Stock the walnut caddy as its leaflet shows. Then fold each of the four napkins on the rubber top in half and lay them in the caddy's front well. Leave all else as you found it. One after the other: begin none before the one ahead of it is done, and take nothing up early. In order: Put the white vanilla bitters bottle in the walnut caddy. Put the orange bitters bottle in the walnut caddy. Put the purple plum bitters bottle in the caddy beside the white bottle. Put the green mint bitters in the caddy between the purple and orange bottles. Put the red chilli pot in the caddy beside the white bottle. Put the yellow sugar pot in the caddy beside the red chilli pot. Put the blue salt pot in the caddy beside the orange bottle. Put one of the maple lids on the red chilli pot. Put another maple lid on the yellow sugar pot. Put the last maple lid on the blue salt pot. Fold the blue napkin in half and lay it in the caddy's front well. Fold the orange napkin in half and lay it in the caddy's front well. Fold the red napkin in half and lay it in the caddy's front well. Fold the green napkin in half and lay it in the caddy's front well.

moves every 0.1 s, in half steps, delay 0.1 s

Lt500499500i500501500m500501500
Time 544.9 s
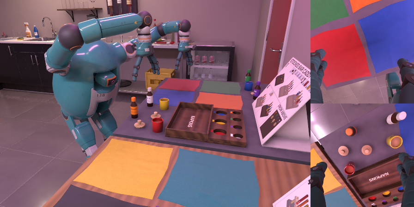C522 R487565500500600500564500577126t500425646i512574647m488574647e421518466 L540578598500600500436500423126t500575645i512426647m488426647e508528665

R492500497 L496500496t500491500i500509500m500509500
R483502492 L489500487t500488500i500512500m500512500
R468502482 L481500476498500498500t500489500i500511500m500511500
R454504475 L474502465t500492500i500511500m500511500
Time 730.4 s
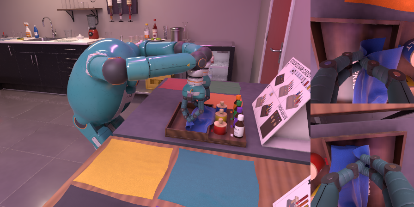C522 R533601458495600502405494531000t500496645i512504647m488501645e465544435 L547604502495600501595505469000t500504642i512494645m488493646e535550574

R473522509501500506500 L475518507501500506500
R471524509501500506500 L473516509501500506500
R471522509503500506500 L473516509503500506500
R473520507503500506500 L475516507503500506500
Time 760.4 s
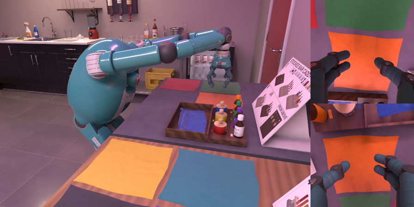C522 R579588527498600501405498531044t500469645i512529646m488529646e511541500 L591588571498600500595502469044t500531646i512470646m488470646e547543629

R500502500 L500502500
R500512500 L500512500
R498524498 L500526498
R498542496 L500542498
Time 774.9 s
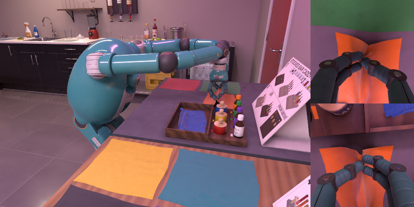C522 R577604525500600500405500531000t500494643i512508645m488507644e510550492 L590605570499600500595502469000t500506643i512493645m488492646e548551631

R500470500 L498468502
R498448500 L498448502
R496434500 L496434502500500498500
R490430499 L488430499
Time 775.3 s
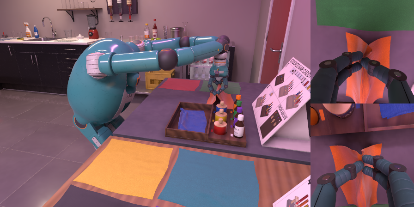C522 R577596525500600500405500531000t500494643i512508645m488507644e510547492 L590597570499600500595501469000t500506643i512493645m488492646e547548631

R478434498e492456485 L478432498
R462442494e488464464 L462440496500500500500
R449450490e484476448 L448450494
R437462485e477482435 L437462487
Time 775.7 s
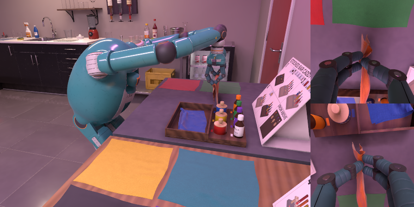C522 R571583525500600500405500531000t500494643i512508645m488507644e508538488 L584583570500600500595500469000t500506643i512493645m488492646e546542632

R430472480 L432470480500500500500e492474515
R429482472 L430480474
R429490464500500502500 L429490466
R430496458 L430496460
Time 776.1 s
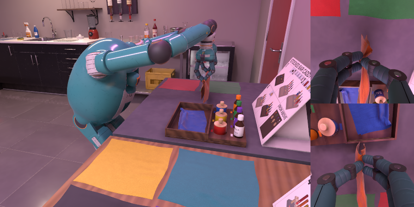C522 R556577521501600500405500531000t500494643i512508645m488507644e502535474 L569577566501600500595500469000t500506643i512493645m488492646e545537635

R430500456 L430500456
R431502454 L431500454e499482476
R431502454 L431500454e499478472
R429502454 L431500454
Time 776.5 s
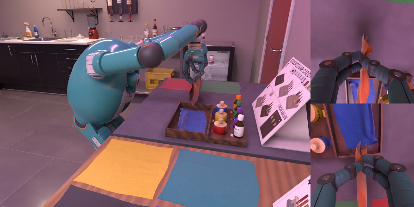C522 R541577511500600500405500531000t500494643i512508645m488507644e494536459 L554577557501600500595500469000t500506643i512493645m488492646e545535630

R431502454e446494446 L431502454
R433502452 L431502452
R435502451 L433502452
R435504449 L435506449
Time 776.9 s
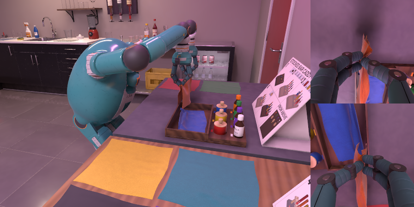C522 R526577502500600500405500531000t500494643i512508645m488507644e481535447 L539577547500600500595500469000t500506643i512493645m488492646e545532622

R439506447 L438506445
R442508443498500500500 L440508441
R444508442 L442508439
R444508440 L442508437
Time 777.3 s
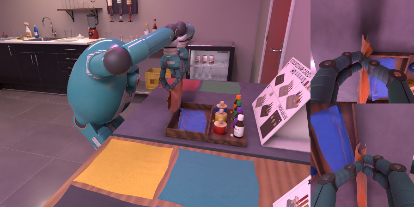C522 R513578490501600500405501531000t500494643i512508645m488507644e466536437 L526578536500600501595500469000t500506643i512493645m488492646e545531609

R446506440e411492470 L444510440
R448506442e412488478 L446510442
R449506448e415490485 L450508444
R462506460500500502500e435492491 L461506455
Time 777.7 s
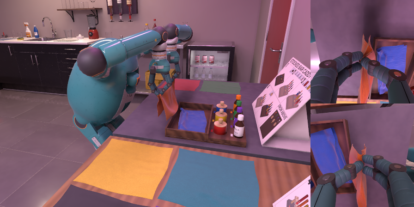C522 R501580478501600500405501531000t500494643i512508645m488507644e447535431 L514580523500600501595500469000t500506643i512493645m488492646e541530594

R475504471 L473504471
R487502487 L488502485
hold
Lm500513494
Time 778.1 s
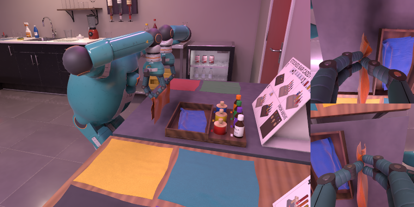C522 R496580473500600500405500531000t500494643i512508645m488507644e436533430 L509581518500600501595500469000t500506643i512493645m488492646e538530587

hold
hold
hold
hold
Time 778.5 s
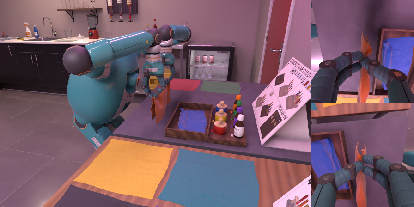C522 R496580473500600500405500531000t500494643i512508645m488507644e436533430 L509581518500600500595500469000t500506643i512493645m488493646e538530587

hold
hold
hold
hold
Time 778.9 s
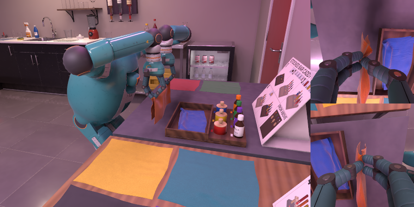C522 R496580473500600500405500531000t500494643i512508645m488507644e436533430 L509581518500600500595500469000t500506643i512493645m488493646e538530587

hold
hold
hold
hold
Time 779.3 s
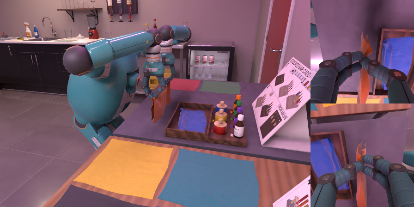C522 R496580473500600500405500531000t500494643i512508645m488507644e436533430 L509581518500600500595500469000t500506643i512493645m488493646e538530587

hold
hold
hold
hold
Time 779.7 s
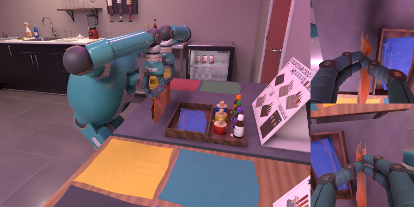C522 R496580473500600500405500531000t500494643i512508645m488507644e436533430 L509581518500600500595500469000t500506643i512493645m488493646e538530587

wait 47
R508506497 L506506499
R517512494500500498500 L517514496
R527520491 L529522491498500498500
R536528488498498498500 L537528490498500496500
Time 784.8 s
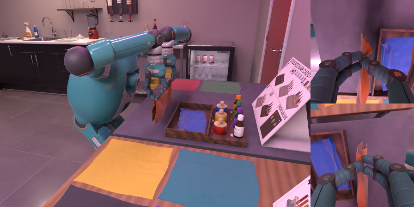C522 R498582472501600500405501531000t500494643i512508645m488507644e437534430 L511583517500600500595500469000t500506643i512493645m488493646e538531587

R542532488498500496500 L542530488498500496500
R546532487499500494500 L544532487498500496500
R546530485 L546532487498500496500
R546530487498500496500 L548530487498500496500
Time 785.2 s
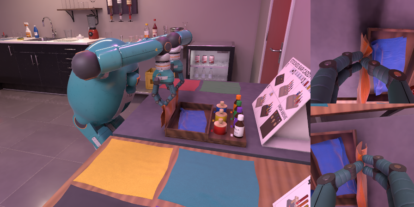C522 R508589469503600499405503531000t500494643i512508645m488507644e443537429 L520589514503600499595497469000t500506643i512493645m488493646e539535587

R548530487499500494500 L546530487499500494500
R548528485499500494500 L546528485499500494500
R548526485499500494500 L548526485499500494500
R548526485497500494500 L550526485499500494500
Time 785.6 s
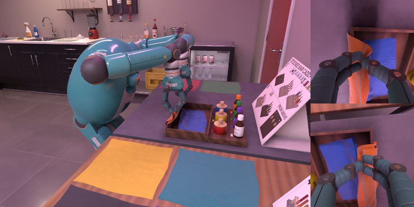C522 R518595466506600498405507531000t500494643i512508645m488507644e449541430 L531595511507600498595493469000t500506643i512493645m488493646e540538586

R550526485497500494500 L550526485497500494500
R550524485499500494500e528510505 L550524485
R548524485499500494500 L548524487498500496500
R548524485499500494500 L548526487499500494500
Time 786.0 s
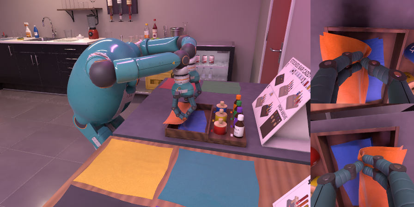C522 R529601462510599497405511530000t500494643i512508645m488507644e455545431 L541601508510599497595490470000t500506643i512493645m488493646e540542585

R546524485499500494500 L546524487499500494500
R544522487 L544522487497500494500
R533518490498500496500 L535518490
R523512492498500496500 L525512493498500496500
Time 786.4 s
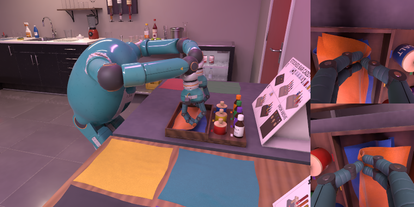C522 R538606459513599496406514530000t500494643i512508645m488507644e461548433 L551606504514599495594485470000t500506643i512493645m488493646e539545582

R513504495
hold
L500500502
hold
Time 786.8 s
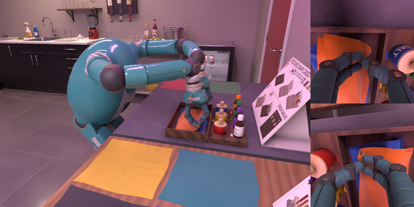C522 R541607458515599495406516530000t500494643i512508645m488507644e463549433 L553607504515599495594484470000t500506643i512493645m488493646e539546581

hold
R500504498 L502504498
R502508496 L504508496
R507512493498500498500 L507512493500500498500
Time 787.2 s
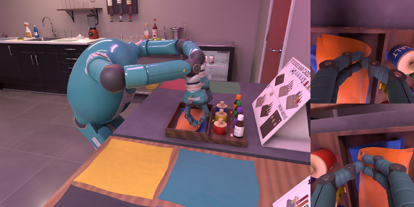C522 R541607458515599495406516530000t500494643i512508645m488507644e463549433 L554608504515599495594484470000t500506643i512493645m488493646e539546582

R509514493 L509514491
R507514493500500498500 L507512493500500498500
R505510494500500498500 L504508496498500498500
L502504498
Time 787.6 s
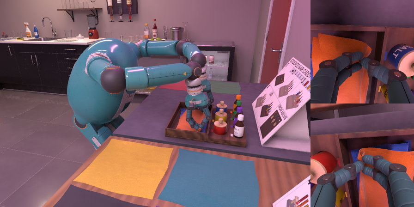C522 R542610457516599495406517530000t500494643i512508645m488507644e463551433 L555610502516599495594483470000t500506643i512493645m488493646e538548580

R502500500
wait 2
Rt500512494m500490496
Rt500506497i500494497m500495498 Lt500493496i500505497m500507496
Rt500495501i500504500m500505501 Lt500505501i500495500m500497500
Rt500487503i500510501m500511502 Lt500513502i500488501m500489500
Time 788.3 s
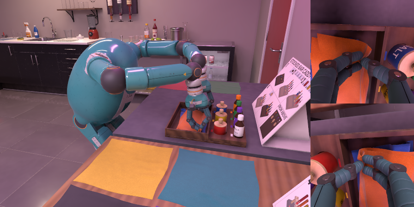C522 R543610457517598495406517530000t500493643i512509645m488507645e463551433 L555611502517598494594482470000t500506643i512493645m488493646e538548580

Rt500486503i500510501m500513502 Lt500515503i500487502m500488501
Rm500509501 Li500491501
Rt500496501 Lt500505501i500496501
Rt500499500m500501500 Lt500501500i500499500m500499500
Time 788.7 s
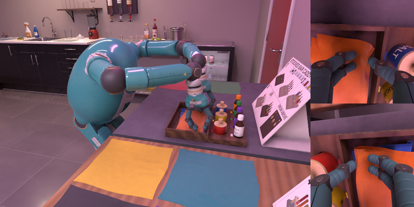C522 R543610457517598495406518530021t500480646i512518646m488518646e463551433 L555611502517598494594482470021t500520645i512481646m488482646e538548580

Rt500499500i500501500m500501500 Lt500501500i500499500m500499500
R500498500i500501500 L500498500
R500496500 L500496500
R500492500 L500492500
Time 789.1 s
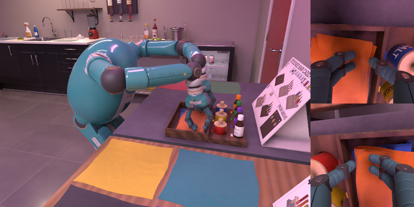C522 R543610457517598495406517530023t500479646i512520646m488519646e463551433 L555610502517598494594482470023t500521646i512481646m488481646e538548580

R500486500 L500486500
R498480500 L498480500
R496474502 L496474500
R494468503 L494468501
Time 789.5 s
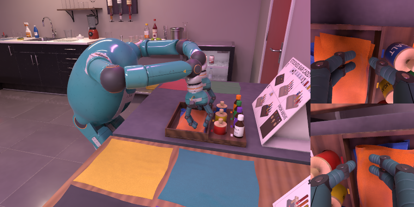C522 R542607457517598495406518530024t500479646i512520647m488520646e463550433 L555607502517598494594482470024t500521646i512480646m488480646e538547580

R492462503 L492460503
R488458503 L490458503
R486460502e492476499 L487460505
R488466503 L485464504
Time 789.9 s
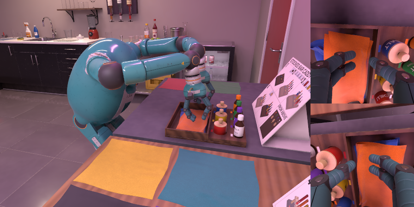C522 R540598457517598495406518530024t500479646i512520647m488520646e462547433 L553599502517598494594482470024t500521646i512480646m488480646e538542581

R489472505 L488470503
R492484503 L492486503
hold
R500500500 L500500500
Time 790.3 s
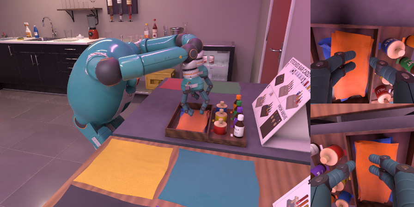C522 R538593458517598495406518530024t500479646i512520647m488520646e460544433 L551594503517598494594482470024t500521646i512480646m488480646e538539582

hold
R500498502t500496500i500504500m500504500 L500498502t500504500i500495500m500496500
R498494514t500490500i500510500m500510500 L498494514502500502500t500510500i500490500m500490500
R497488530500500502500 L497488530
R494480552501500506500m500507500 L495480550502500504500m500493500
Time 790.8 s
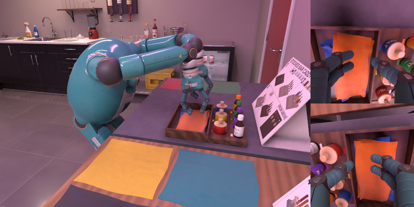C522 R538592460517598495406517530035t500473646i512525647m488525646e460543433 L551593505516599495594483470035t500527646i512475647m488475646e538539583

R492474570503500508500 L493472568503500508500i500497500
R491474580503500508500 L491472580503500510500
R491476583501500508500 L493476586503500508500
R492482588501500506500e547488529 L494484588503500506500
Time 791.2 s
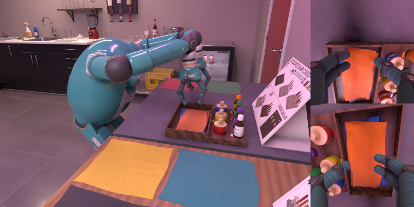C522 R537587475511599497405512531043t500469646i512530647m488530646e467542436 L549587520511599496595488469044t500531646i512470647m488470646e543536595

R496490588502500504500e549486534 L494490588
R498496590e550494536 L496496590502500504500e509494587
R496498590502500502500 L496498590e503496587
R498498590502500502500 L498498592502500504500e497494586
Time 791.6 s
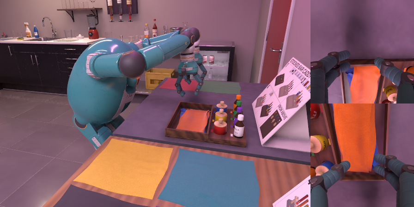C522 R536585495508600497405509531043t500469646i512530647m488530646e478540443 L549585540508600497595491469044t500531646i512470647m488470646e546534614

R498500590 L498500592
R498498592502500504500 L498498592502500502500
R498498592 L496498592502500502500
R496500590 L498500590502500504500
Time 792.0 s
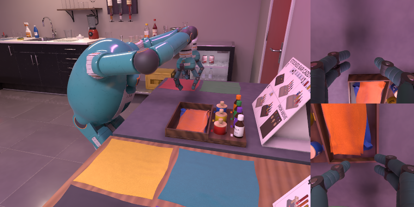C522 R536585515506600498405506531043t500469646i512530647m488530646e490540453 L548585560507600498595493469044t500531646i512470647m488470646e545534633

R496500590502500502500e542490561 L498500590
R498500590 L496500590502500502500
R498498592502500502500 L496498590504500502500
R498498590 L498500592504500504500
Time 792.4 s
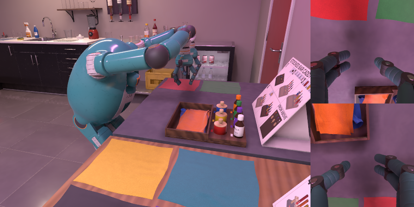C522 R535585535505600498405505531043t500469646i512530647m488530646e499539467 L548585579505600498595495469044t500531646i512470647m488470646e538534652

R496500590502500502500 L498500592
R496500590502500504500 L496500590
R496500590 L496500590502500502500
R496502592e517490582 L496502592502500504500
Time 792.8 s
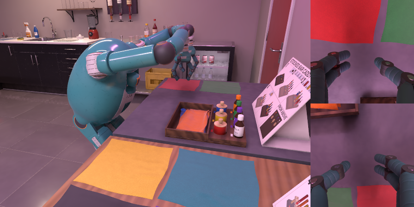C522 R535585554502600499405502531043t500469646i512530647m488530646e507538484 L548585599503600499595497469044t500531646i512470647m488470646e527534670

R496504592 L496504592
R494504592502500502500 L494504592
R494506592 L494504590502500502500
R494506590 L494504590
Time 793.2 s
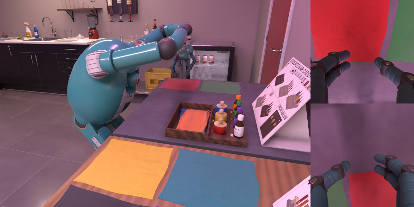C522 R534585574501600499405501531043t500469646i512530647m488530646e510537502 L547586619501600500595499469044t500531646i512470647m488470646e511533683

R494506590 L494506590
R492506592e488496591 L494506592
R492504592502500500500e482496593 L494506592502500502500
R495506586e476498590 L494506588e440498518
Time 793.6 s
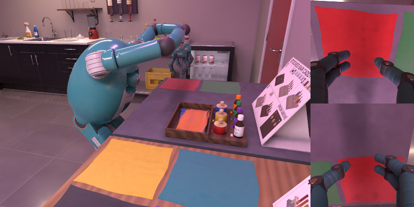C522 R533587594501600499405501531043t500469646i512530647m488530646e509537522 L546587639500600500595500469044t500531646i512470647m488470646e494530691

R495506578500500502500 L495506580
R495506562 L495504562
R495502544 L497502542
R500502520502500498500 L500500520
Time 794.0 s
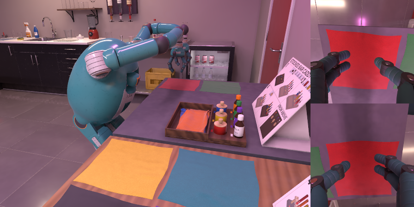C522 R532588609499600499405499531043t500469646i512530647m488530646e504538540 L545588654499600500595501469044t500531646i512470647m488470646e483529694

R501500506 L499500506
hold
hold
R500512500 L500512500
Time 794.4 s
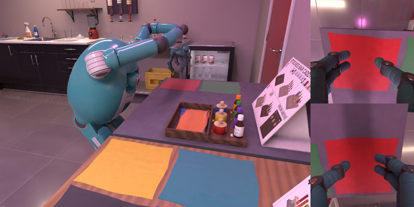C522 R532588611500600500405500531043t500469646i512530647m488530646e502538543 L545588656500600501595501469044t500531646i512470647m488470646e481529694

R500526500 L500526498
R500542498 L502542498
R498556498 L502556498
R498564498 L500566498
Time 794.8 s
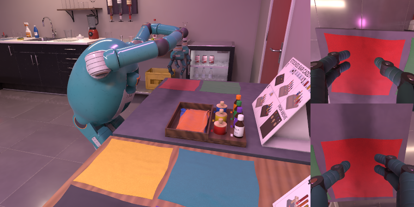C522 R532595611500600500405500531043t500469646i512530647m488530646e503541542 L545595656499600501595501469044t500531646i512470647m488470646e482529694

R498568498 L500568496500500500500
R498566498e505528492 L500564496
R498560498 L502560498
R498546500 L502548500
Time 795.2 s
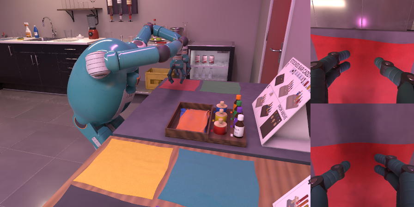C522 R532609610500600500405500531043t500469646i512530647m488530646e505548541 L545609655499600501595501469044t500531646i512470647m488470646e485529694

R498532500 L500532500e510510501
R500516498 L498516498
L500504498
hold
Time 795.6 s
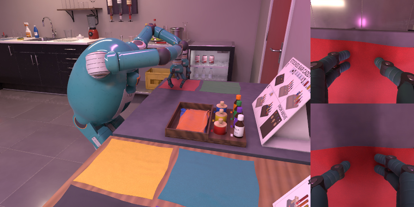C522 R532615610500600500405500531043t500469646i512530647m488530646e505552541 L545615655499600501595501469044t500531646i512470647m488470646e487530694

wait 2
R500502500 L500502500
R500504500 L500504500
R500506500 L500504500
L500504500
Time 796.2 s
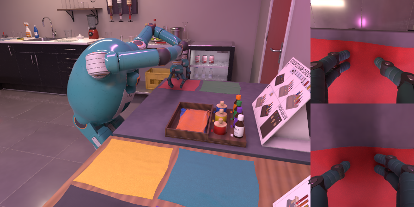C522 R532615610500600500405500531043t500469646i512530647m488530646e505552540 L545615655499600501595501469044t500531646i512470647m488470646e487530694

R500504500 L500504500
R500504500 L500504500
R500506502 L500504502
hold
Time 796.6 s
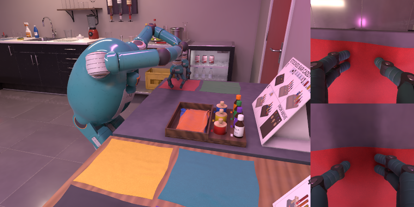C522 R532616610500600500405500531043t500469646i512530646m488530646e505553540 L545616655499600501595501469044t500531646i512470647m488470646e488530694

hold
R500504500 L500504500
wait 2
Rt500502500i500499500m500499500 Lt500498500i500501500m500501500
Rt500506499i500496500m500496500 Lt500494499i500504500m500504500
Rt500508498i500494499m500494499 Lt500492498i500506499m500506499
R500506500t500508498 Lt500492498i500506499m500506499
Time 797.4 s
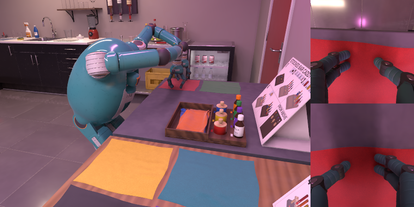C522 R532616610500600500405500531041t500471645i512529646m488528646e505553540 L545616655499600501595501469040t500528645i512471646m488471646e488530694

Rt500506499i500494499m500495499 Li500506499m500506499
R504504500i500494499m500495499 L502504500t500496499i500507499m500505499
Rt500496502i500499501m500500501 Lt500497500m500503500
Rm500502501 Lt500499501i500505500
